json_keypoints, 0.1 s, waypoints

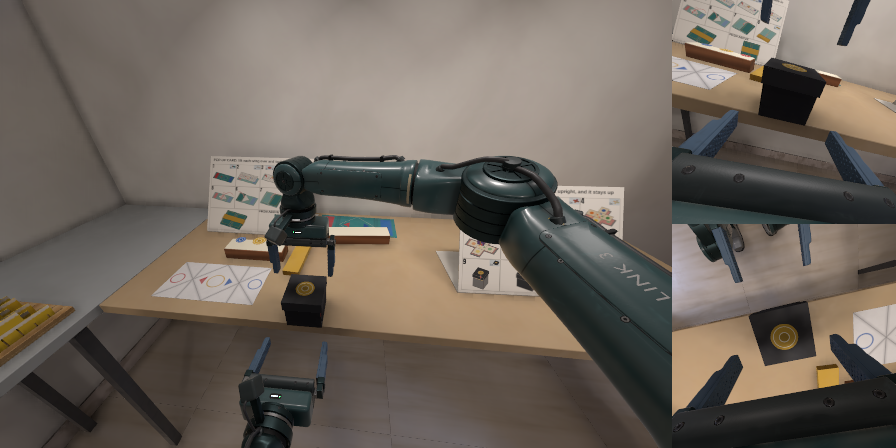R 505 41 945, -3 0 -100, 15 99 0, 110. L 395 60 831, 98 -16 -14, -16 -99 2, 110. Base. Camera 119 -6 1278, 86 -6 -50, -6 -100 0
{"right": {"points": [508.5, 40.8, 1065.3, 494.8, -23.0, 945.4, 514.8, 105.4, 945.2]}, "left": {"points": [277.6, 79.6, 847.6, 384.6, -3.7, 832.1, 405.1, 124.6, 829.1]}, "base": [0.0, 0.0, 0.000]}

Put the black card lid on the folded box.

{"right": {"points": [508.0, 41.9, 1094.2, 494.7, -22.6, 974.7, 514.6, 105.8, 973.9]}, "left": {"points": [278.3, 78.2, 848.5, 385.5, -4.9, 833.0, 405.8, 123.5, 830.2]}, "base": [-0.2, -0.7, 0.001]}
